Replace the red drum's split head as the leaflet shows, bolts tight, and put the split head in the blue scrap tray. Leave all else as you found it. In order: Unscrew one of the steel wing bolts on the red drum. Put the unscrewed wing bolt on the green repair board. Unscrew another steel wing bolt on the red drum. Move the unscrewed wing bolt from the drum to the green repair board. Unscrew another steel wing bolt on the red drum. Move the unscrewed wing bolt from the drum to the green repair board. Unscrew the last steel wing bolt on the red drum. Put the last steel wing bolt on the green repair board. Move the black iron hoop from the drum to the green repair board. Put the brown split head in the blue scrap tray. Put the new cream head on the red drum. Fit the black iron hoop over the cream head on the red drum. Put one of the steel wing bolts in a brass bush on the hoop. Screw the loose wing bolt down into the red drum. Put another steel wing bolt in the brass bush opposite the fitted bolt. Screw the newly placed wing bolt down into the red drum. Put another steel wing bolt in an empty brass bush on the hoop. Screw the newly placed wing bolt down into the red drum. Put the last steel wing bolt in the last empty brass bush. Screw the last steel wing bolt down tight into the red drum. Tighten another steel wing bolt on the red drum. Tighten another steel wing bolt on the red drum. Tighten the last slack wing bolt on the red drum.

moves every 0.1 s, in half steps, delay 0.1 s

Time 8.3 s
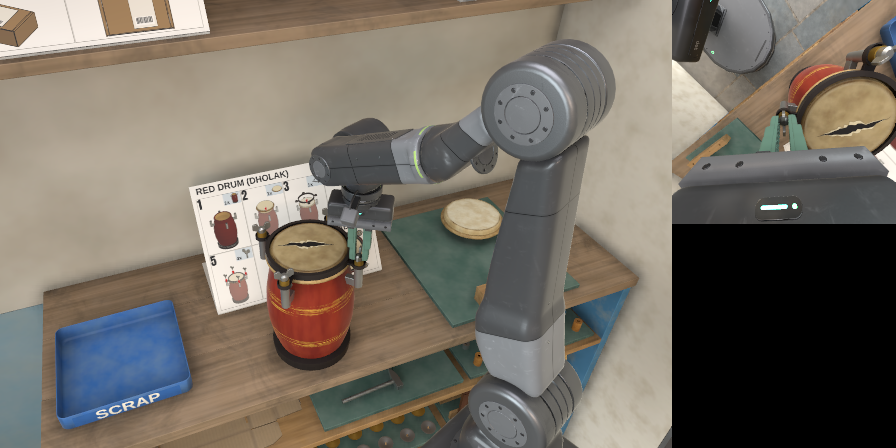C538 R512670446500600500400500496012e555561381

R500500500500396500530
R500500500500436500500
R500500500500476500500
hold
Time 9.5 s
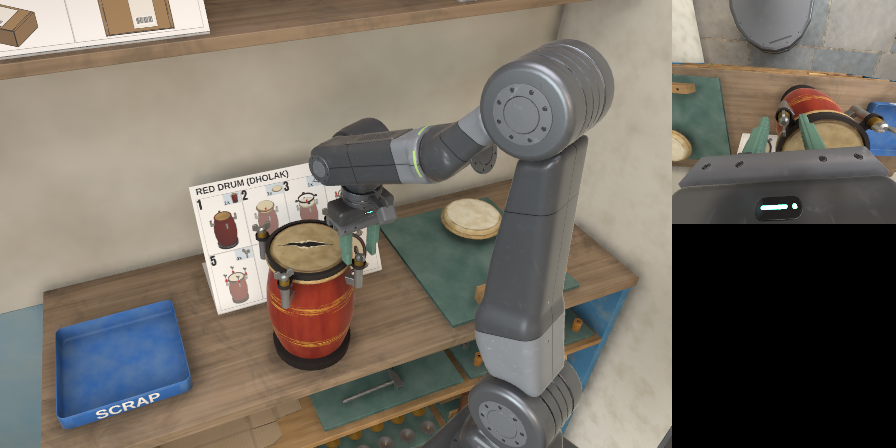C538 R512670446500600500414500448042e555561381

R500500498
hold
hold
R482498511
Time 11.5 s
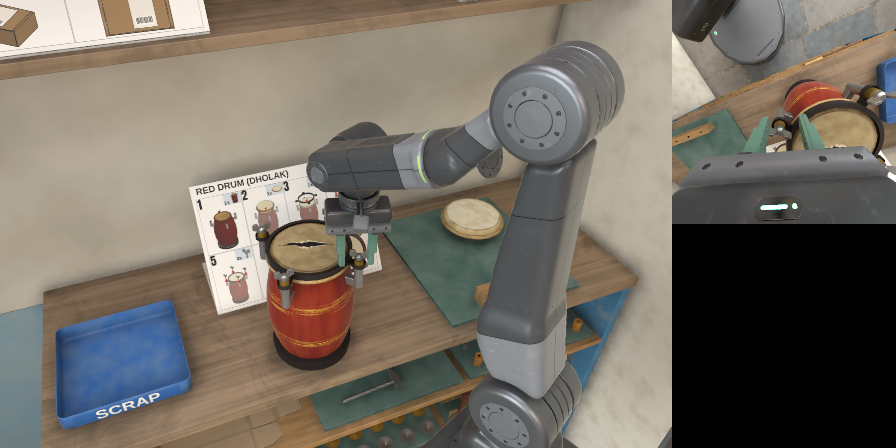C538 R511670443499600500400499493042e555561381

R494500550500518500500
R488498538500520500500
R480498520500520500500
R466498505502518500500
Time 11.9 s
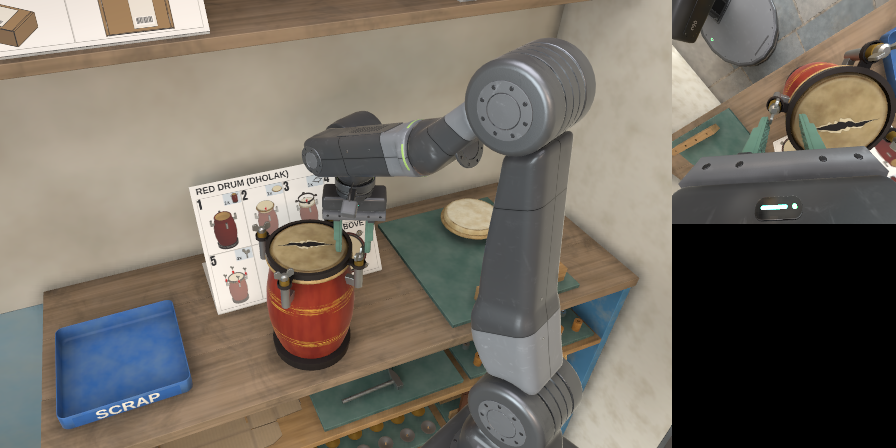C538 R508670452500600499400500508042e550562386

R456498497502518500500
R468500485500518500500
R489500473500518500500
R500498461500520502500
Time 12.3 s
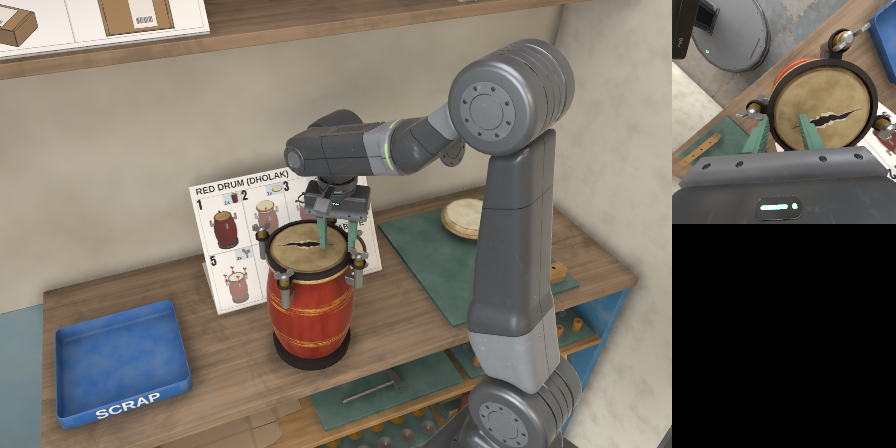C538 R502670451501600500402501522042e548563386

R499498457500520502500
R503500466500518500500
R516500481500518500500
R537500489500520500500
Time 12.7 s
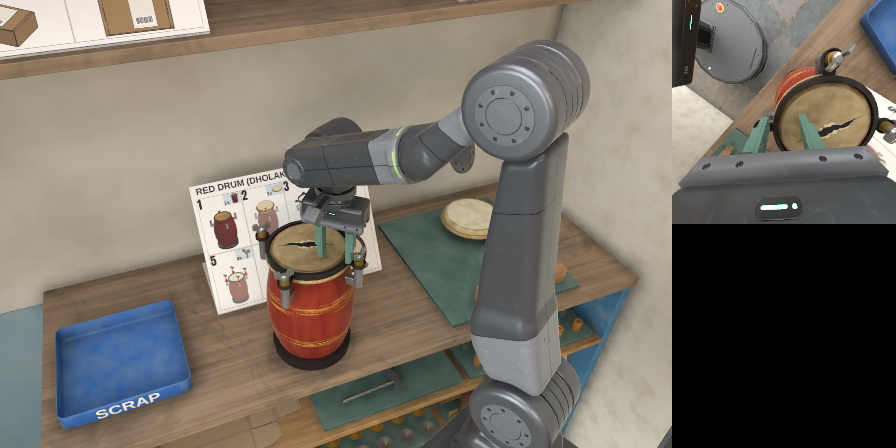C538 R502670444500600500407500536042e551561382

R548498495500520500500
R541498510500518500500
R523500527500518500500
R518500540500520500500
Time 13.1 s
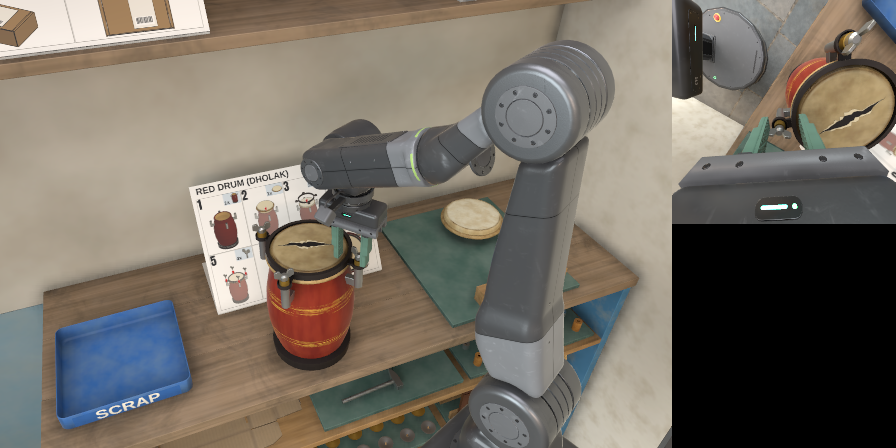C538 R510670444500600500413500549042e554561381

R521500545500520500500
R512500539500518498500
R496498528500518498500
R475498523500518500500
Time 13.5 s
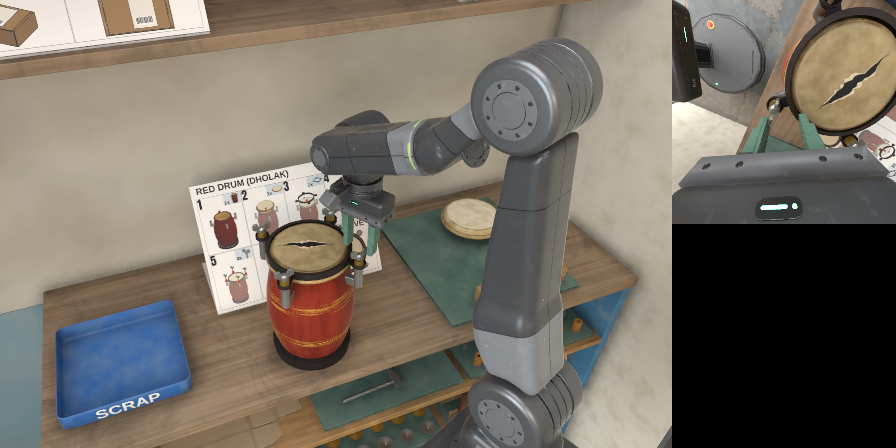C538 R512670453500600500421500561042e552562386

R461498521502518500500
R466500505502518500500
R477500483500520500500
R480498469500520500500
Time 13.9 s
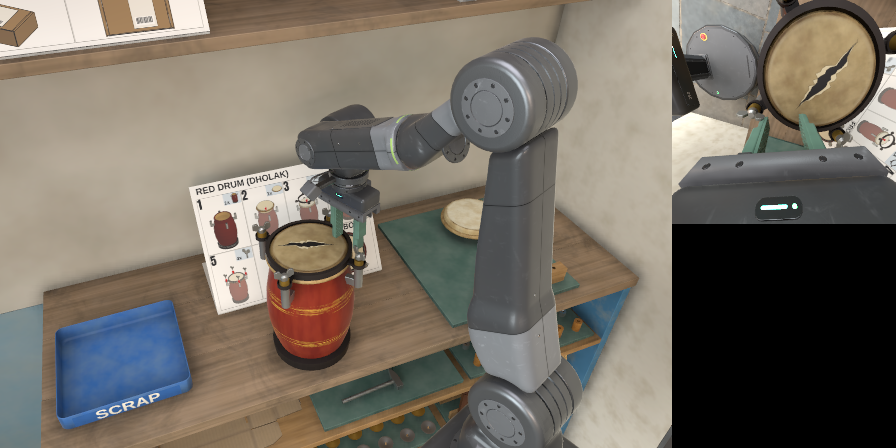C538 R506670456500600500430500572042e548563388

R477498465500518500500
R484498468500518502500
R503500474500520502500
R526500473500520500500
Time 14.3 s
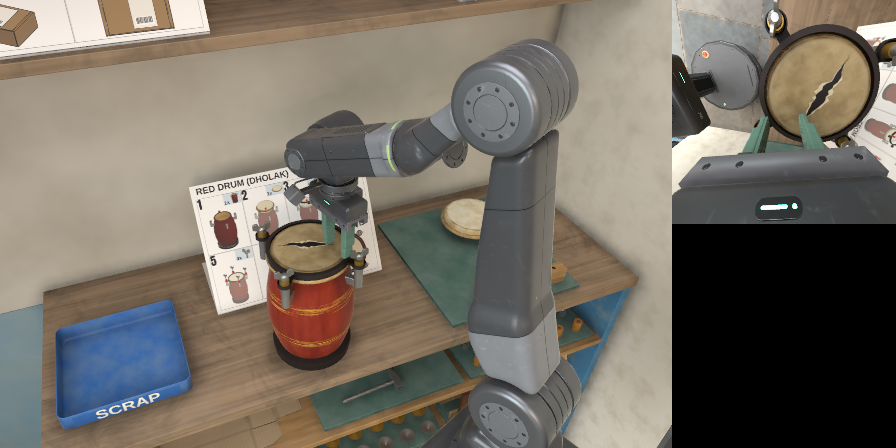C538 R502670449500600500441500581042e550562385

R540500471500518500500
R539498489500518500500
R534498511500520500500
R538500524500520500500
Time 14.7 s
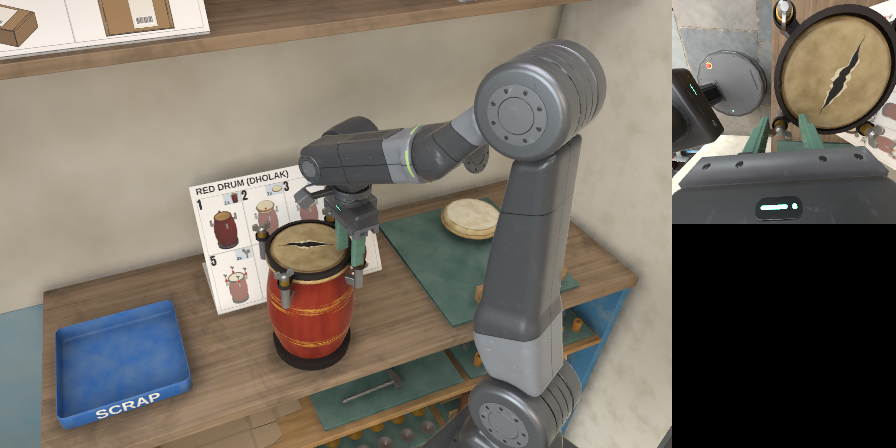C538 R509670446500600500453500589042e554561382

R544500525500518500500
R532498525500518498500
R513498525500518498500
R493500535500518500500
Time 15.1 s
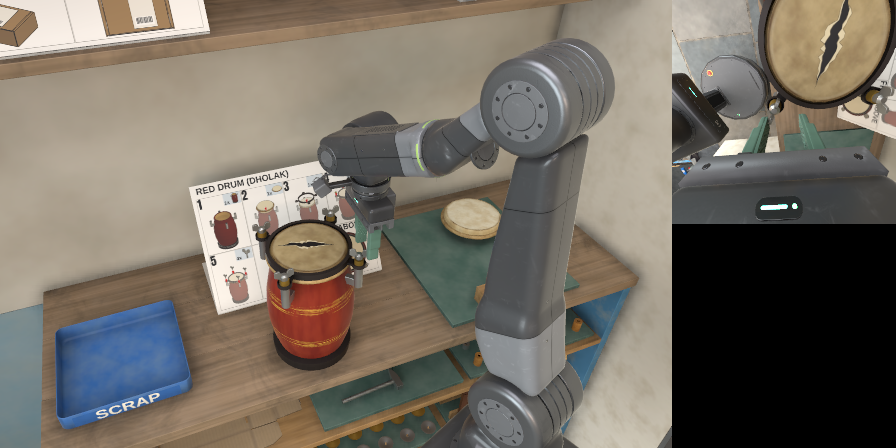C538 R516669452500600500467500594042e554561384

R480500539500518500500
R473500523502518500500
R472498498502520500500
R466498487500520500500
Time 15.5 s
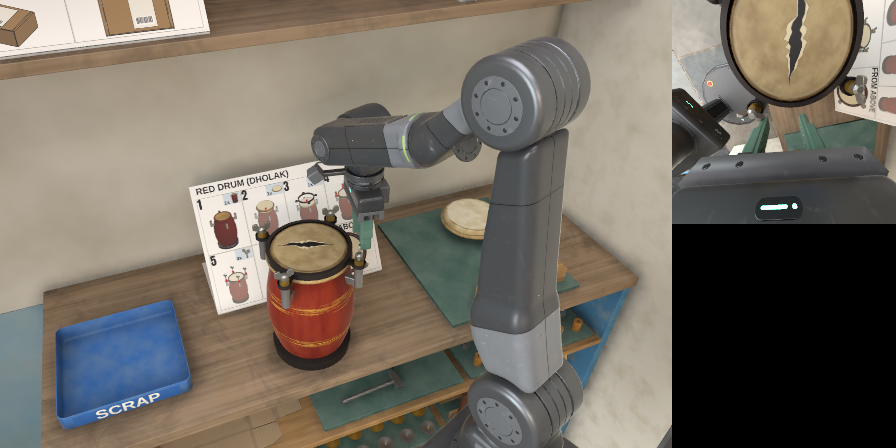C538 R512670457500600500480500598042e551562388

R460498484500518500500
R471500482500518500500
R491500476500520500500
R509498463500520500500
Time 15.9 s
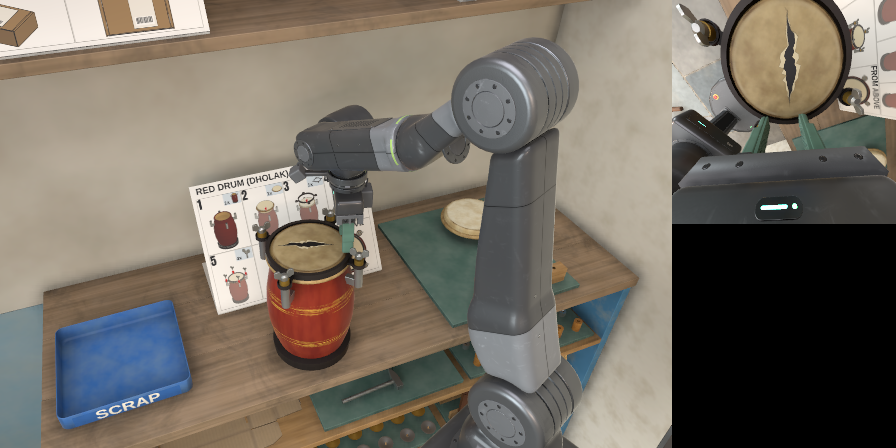C538 R506670454501600500495500600042e549563387

R519498455500518502500
R527498469500518502500
R535498491500520500500
R545500499500520500500
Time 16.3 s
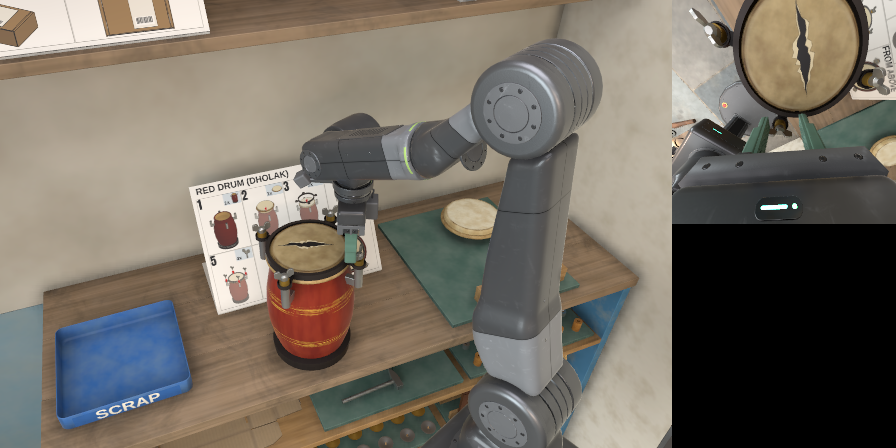C538 R510669448500600500509500600042e554561382

R551500498500516500500
R538498506500510500500
R514498511
R480500498
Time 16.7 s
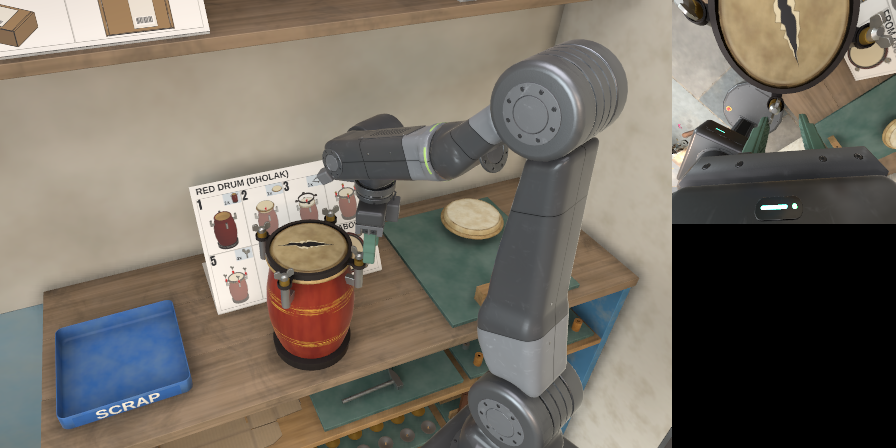C538 R518669448499600500520500598042e557560381

R455500479
R466500479
R488498489
hold
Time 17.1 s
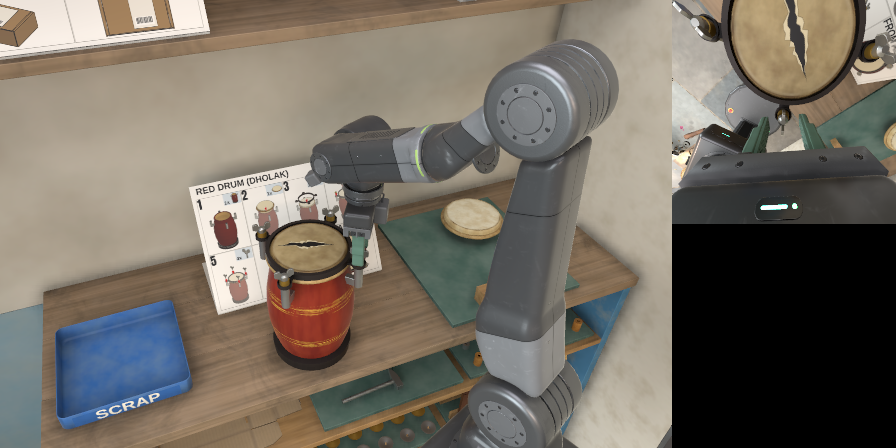C538 R512669446500600500519500598042e556561381

hold
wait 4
R502500500500500500460
R502500500500500500460
R500500500500500500460
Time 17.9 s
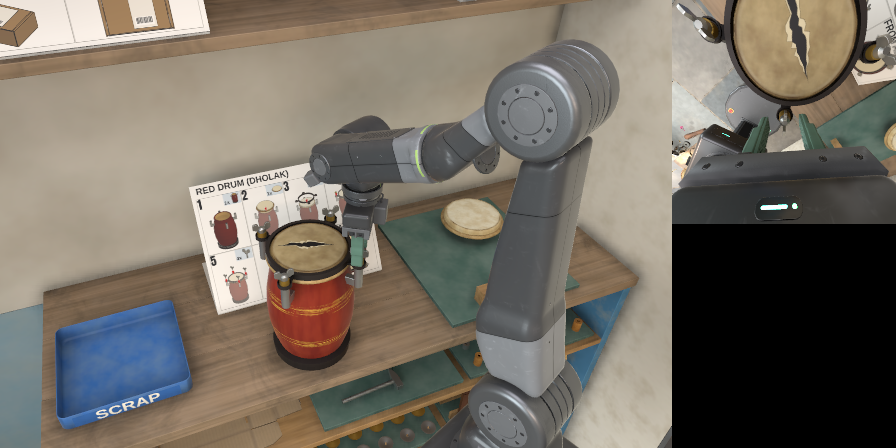C538 R512669446500600500519500598042e556561381

R500500500
R500500500500500500477
hold
R500500500500476500500
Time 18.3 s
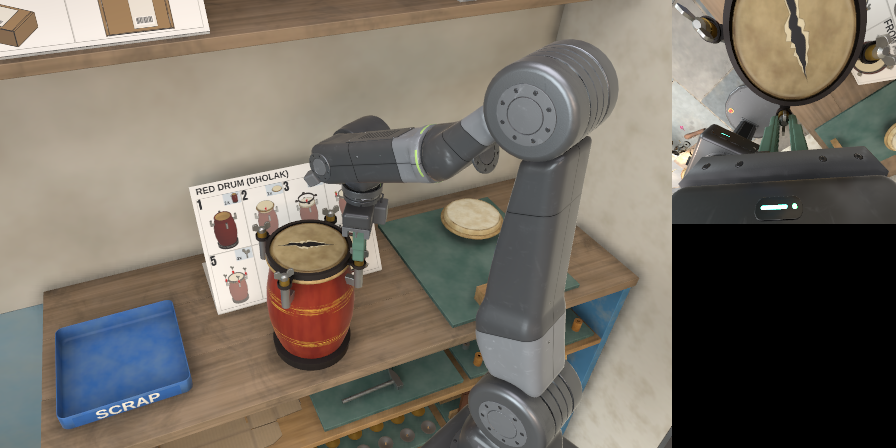C538 R512669446500600500519500598013e555561381

R500500500500430500500
R500500500500400500500
R500500500500390500500
R500500500500388500500
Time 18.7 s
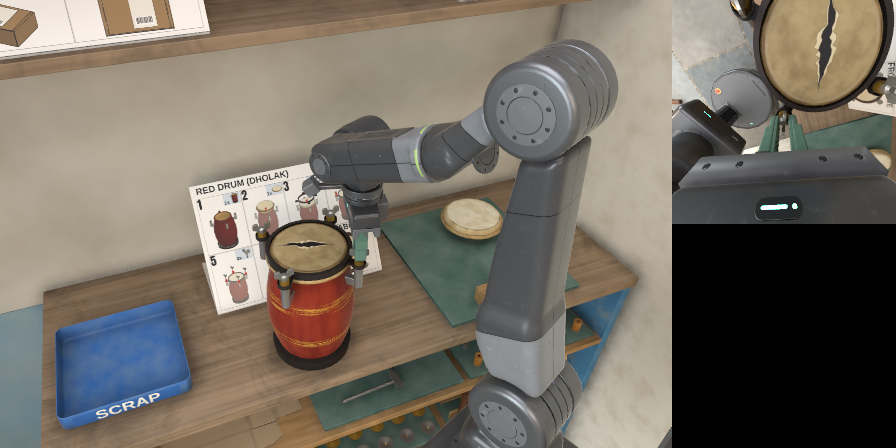C538 R512669446500600500466500594013e555561381

R500500500500388500500
R500500498500390500500
R500500498500390500500
R500500500500390500500
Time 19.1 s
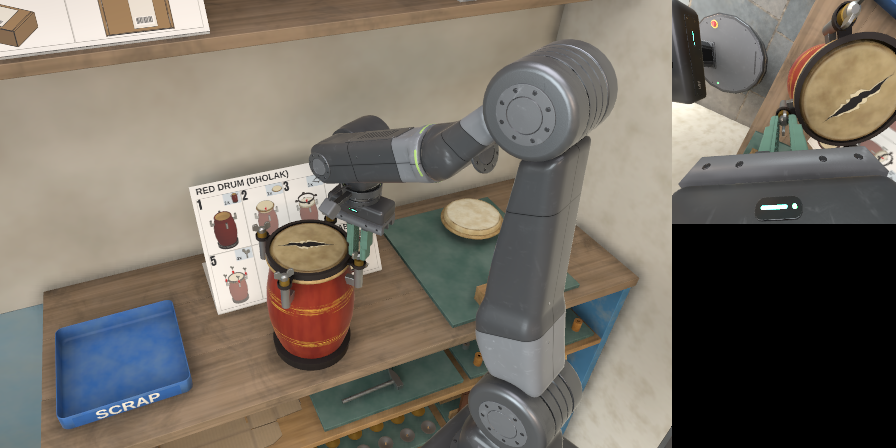C538 R512669446500600500407500537013e555561381

R500500500500390500500
R500496500500414500500
R500490498500458500500
R500488498
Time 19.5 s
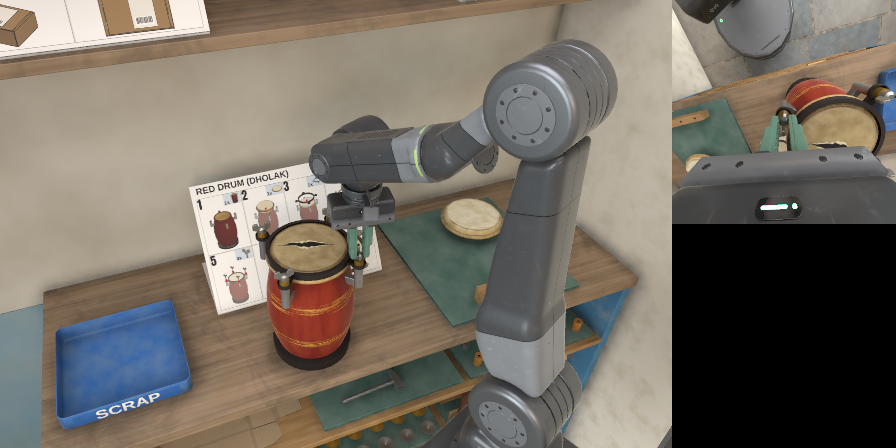C538 R512669446500600500405500469013e556561381

hold
R502498500500500500500
hold
hold
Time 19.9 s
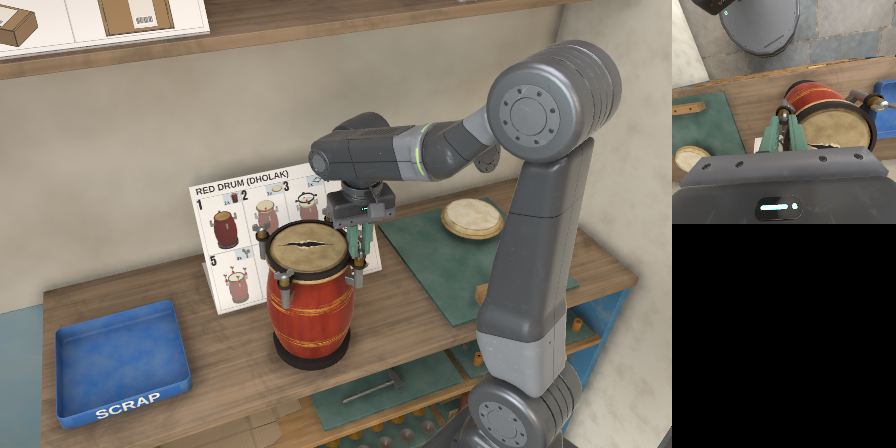C538 R512668446500600500405500468013e556560380

R500486500
R500474500
R500472498
R504476499
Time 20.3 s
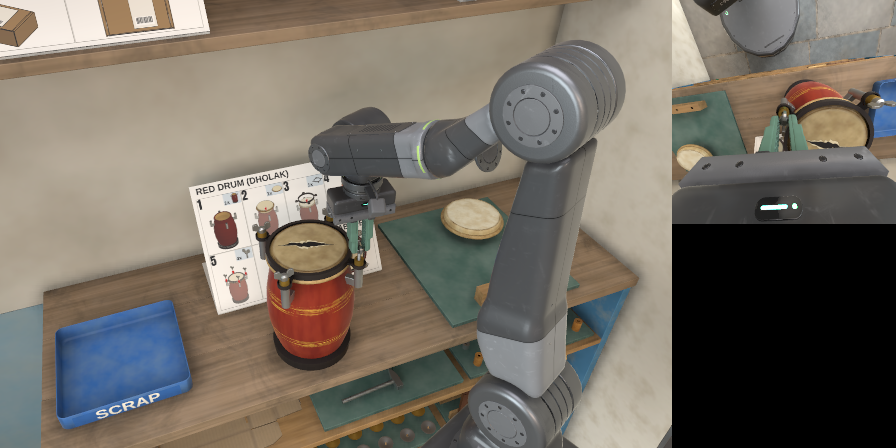C538 R512664446500600500405500468013e558560379

R517480506500498500500
R536484515
R565504530500498500500
R594524541500498500500
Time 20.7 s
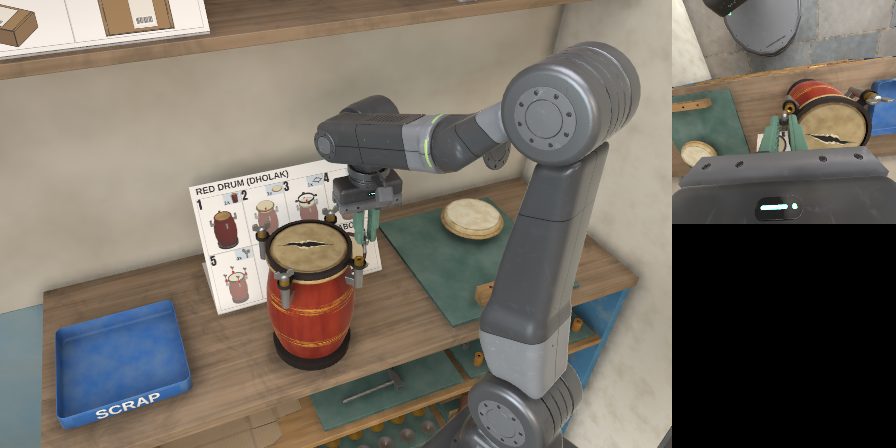C538 R518661448500600500406500467013e560560378

R605538548
R607544548500498498500
R607546548
R607546548502498498500
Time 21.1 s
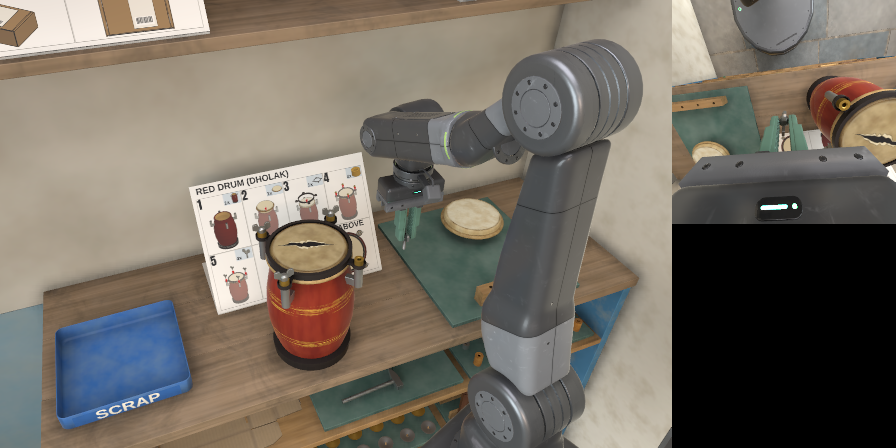C538 R540669459499600499406499465013e560561385

R607544548
R607544548
R609544548500498498500
R609544548
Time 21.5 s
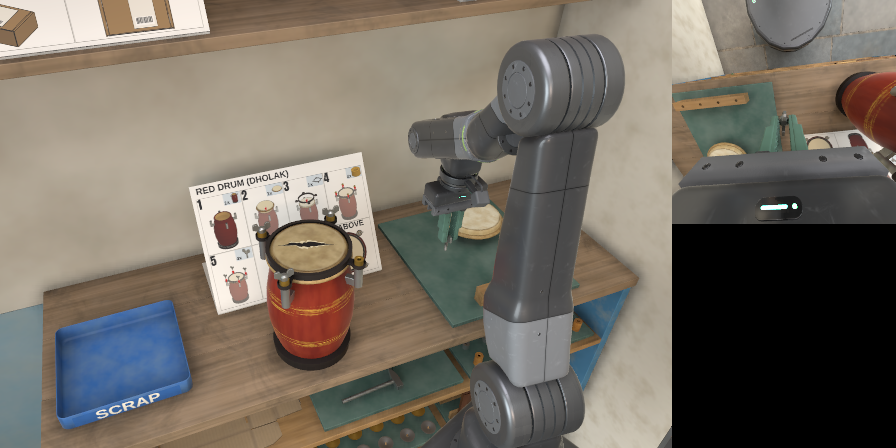C538 R563679470499600500406499465013e563564399

R607542548
R607542548
R607542546500498498500
R607542548
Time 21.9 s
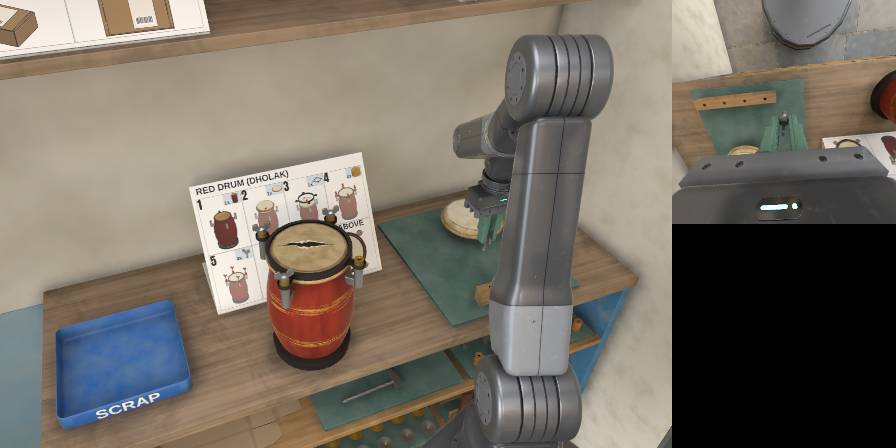C538 R586688481499600499407499464013e570570415

R607542548
R607544548502498498500
R607544548
R605542548
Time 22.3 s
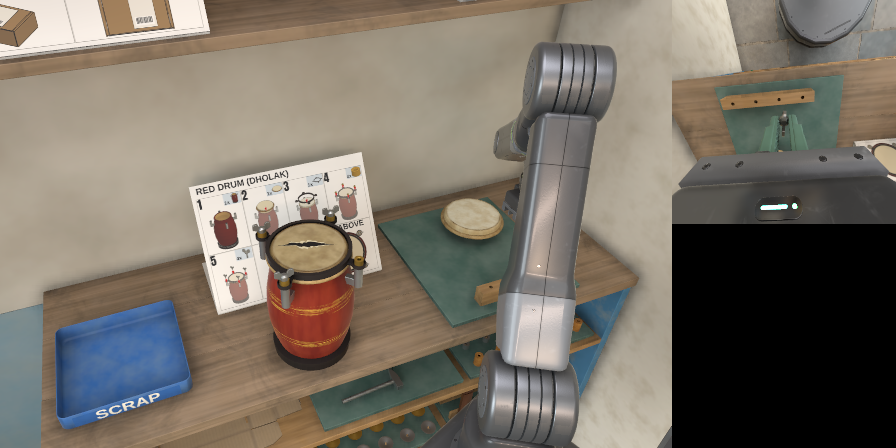C538 R609698492499600500407499463013e582579430

R599542545
R586542540
R563540529
R541538519
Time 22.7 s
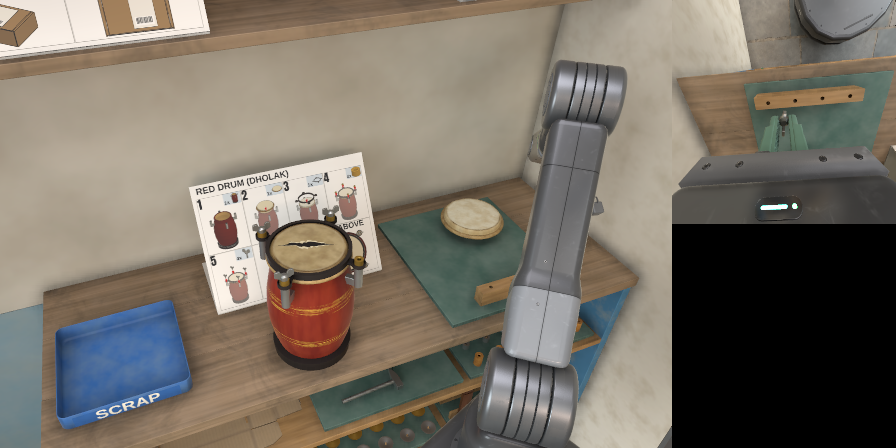C538 R630707501499600500407499462013e593591440

R519532508
R504522501
R498510500
R498502500500498500500
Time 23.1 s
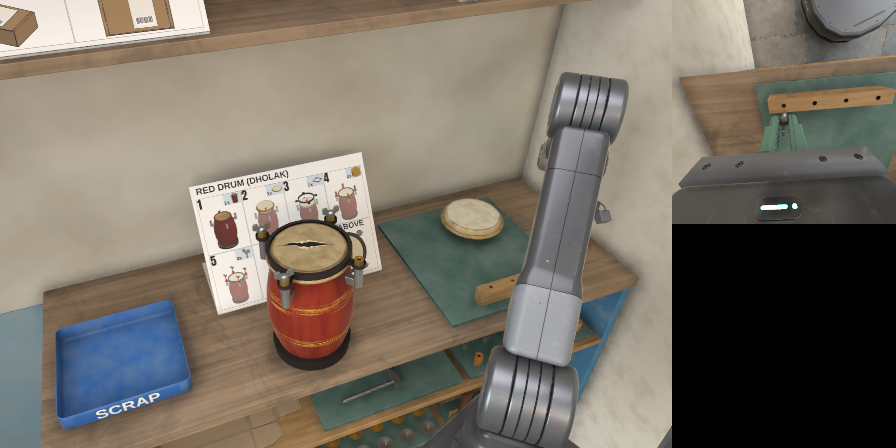C538 R633714503500600500407500462013e595594443

hold
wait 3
R498498498
R498496498
hold
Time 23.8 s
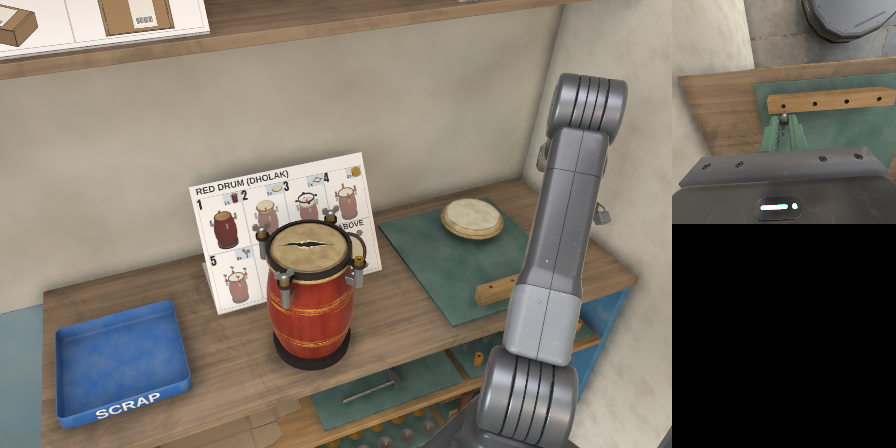C538 R633714503500600500408500462013e595594444

R498498498
hold
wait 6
R500510498
R502522498
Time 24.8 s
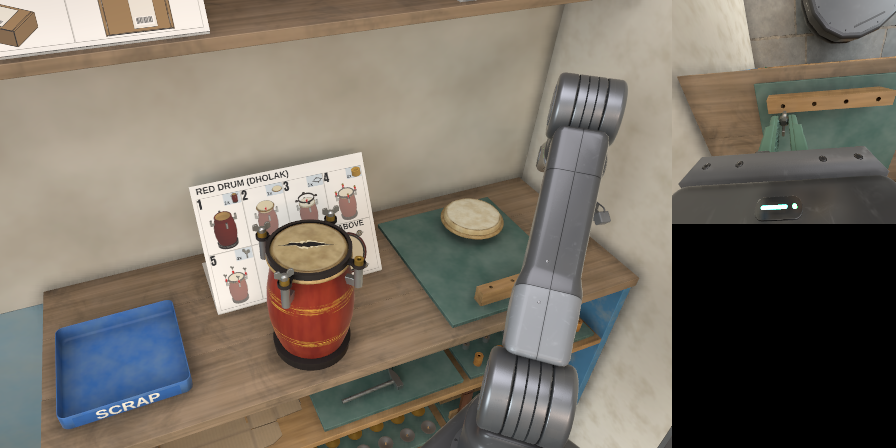C538 R633714503500600500408500462013e595595444

R503528496
R501526496
R500520498
R500516498
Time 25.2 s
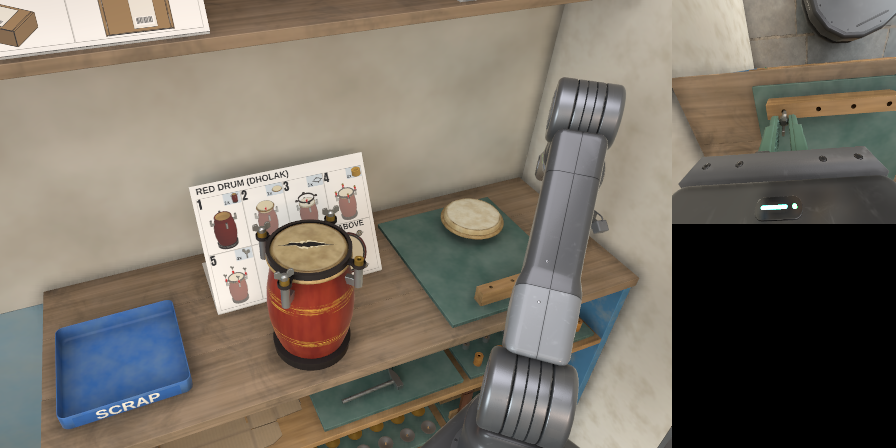C538 R634720503500600500408500462013e596598446

hold
R498502498
hold
hold
R500518498
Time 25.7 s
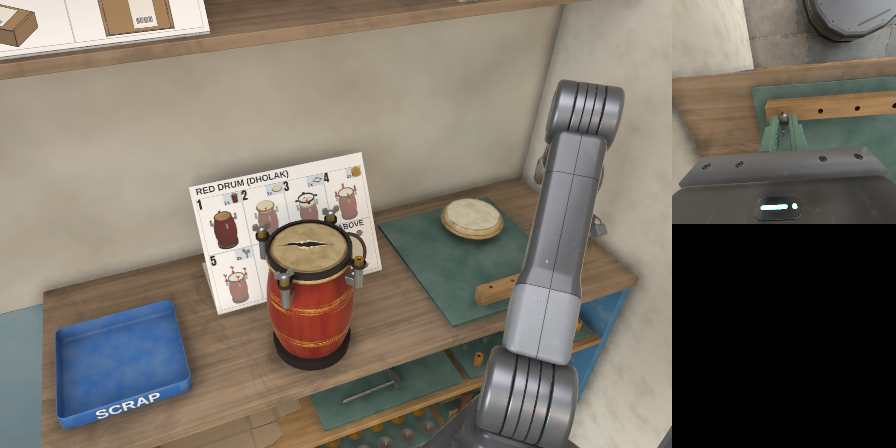C538 R634722503500600500408500462013e597598447

R500534498500500500515
R500526498
R498506498
hold
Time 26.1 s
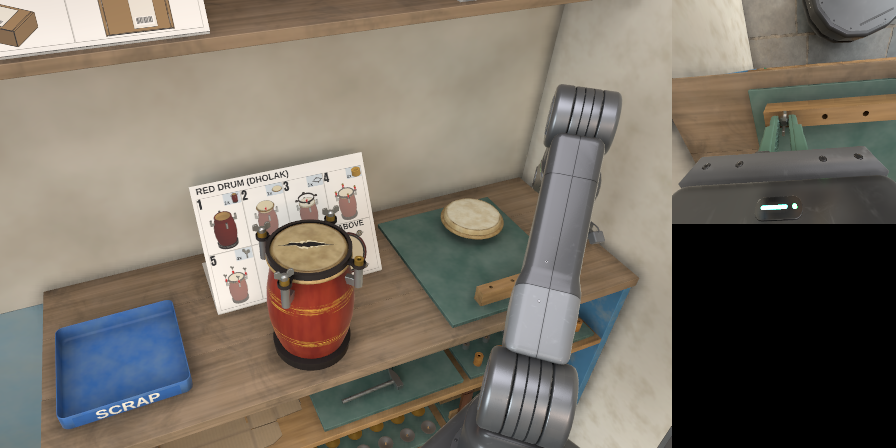C538 R634727502500600500408500462027e597601449

hold
hold
R500494500
R500474500
R496454497
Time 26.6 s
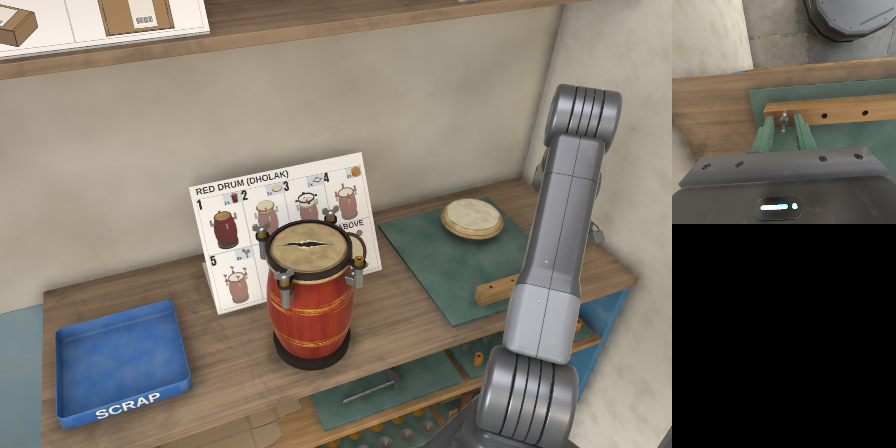C538 R634724503500600500408500462028e597600448

R481454494500504500500
R459462492500510500500
R429454488500518500500
R407436483500522500500
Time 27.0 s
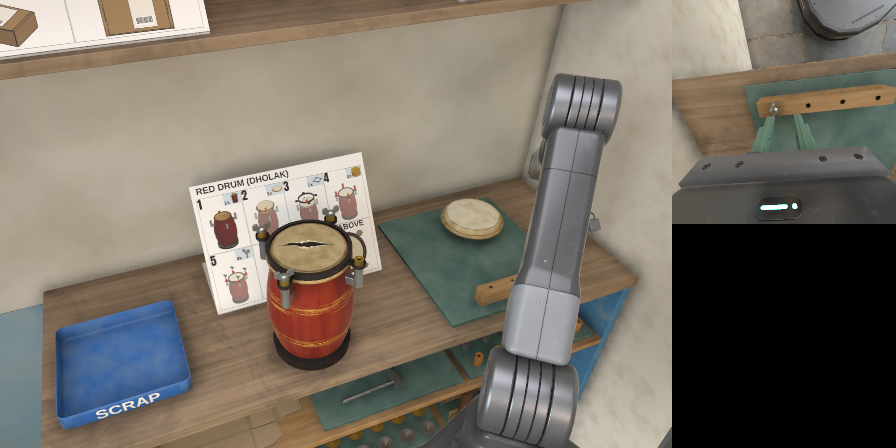C538 R625715501500600500405500469028e591592443

R394428481500524500500
R392428480500526500500
R391428482500526500500
R393428483500526502500
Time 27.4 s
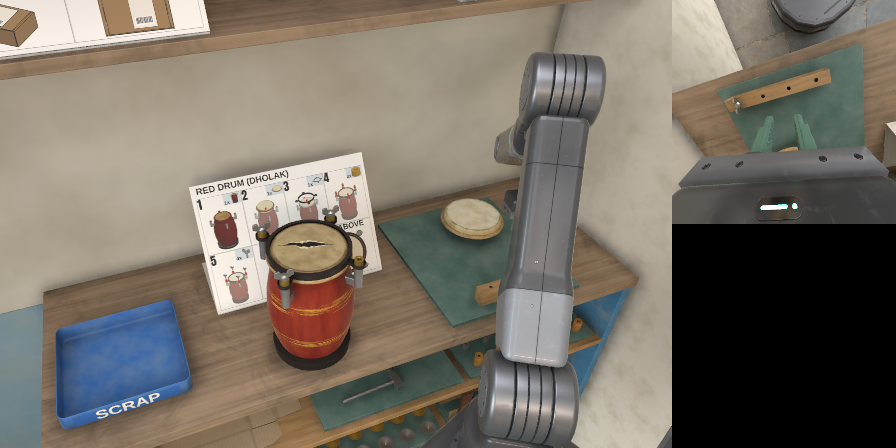C538 R602699497501600500401501487028e577580431

R392428480500526502500
R392428480500526500500
R389430482500528500500
R389432482500528502500
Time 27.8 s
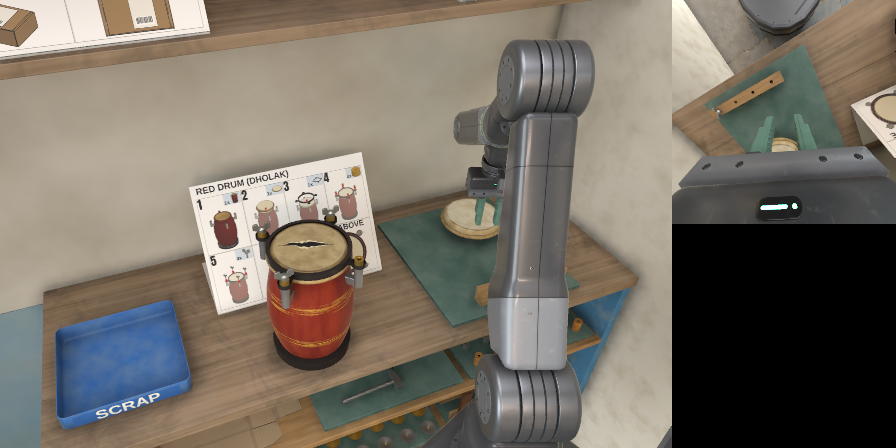C538 R578684493501600501400501508028e566571418

R389432482500530502500
R389434482500532502500
R386438481500534502500
R384442479498536502500
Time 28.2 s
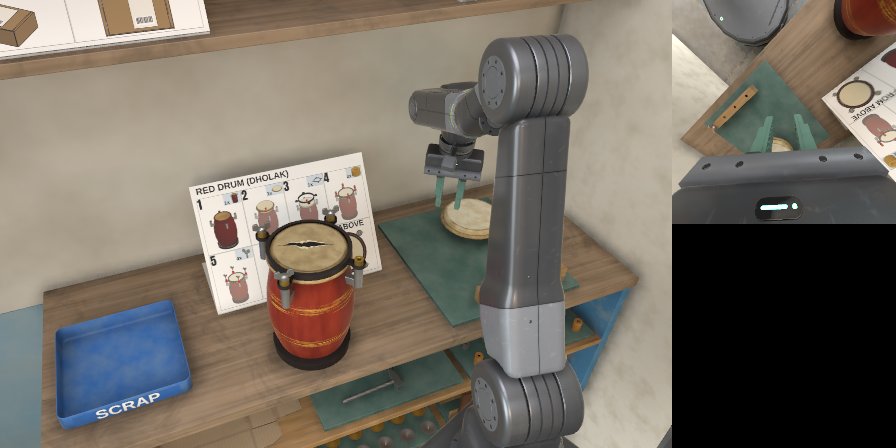C538 R554670489500600501405500531028e558567407

R382448478500540500500
R380456480500546500500
R376468479500554502500
R374482477500560502500
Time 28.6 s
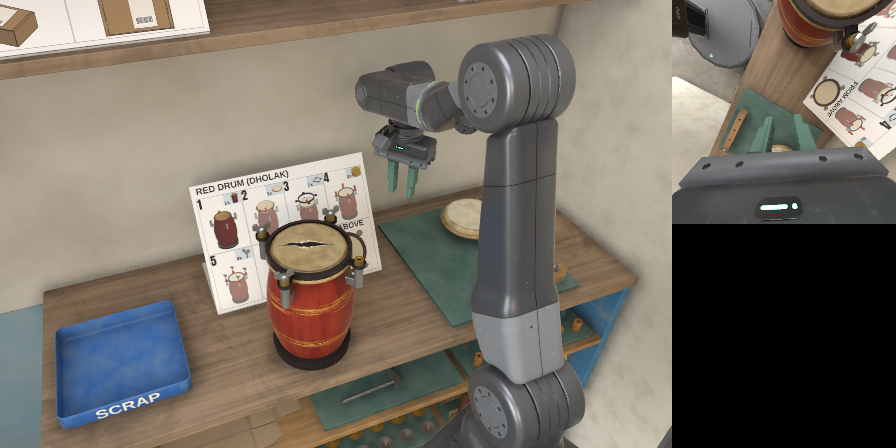C538 R528660485501600500421500562028e551566402

R380494478500560502500
R392502480500558502500
R415512487500548502500
R435518491500536502500
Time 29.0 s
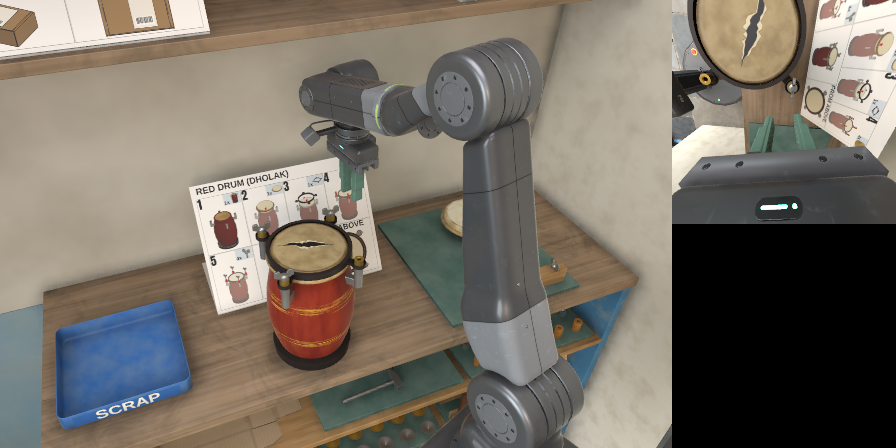C538 R505661480501600500453500588028e542568403

R458518494500522500500
R476512495502512500500
R492506498502506502500
R500502498500502502500
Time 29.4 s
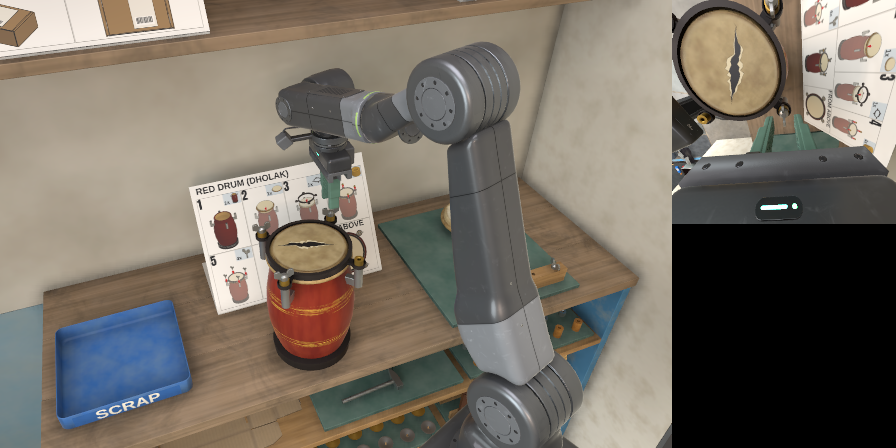C538 R498664479500600500464500593028e539570404

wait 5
R502498498
hold
hold
R502498498
hold
R502502498500500500497
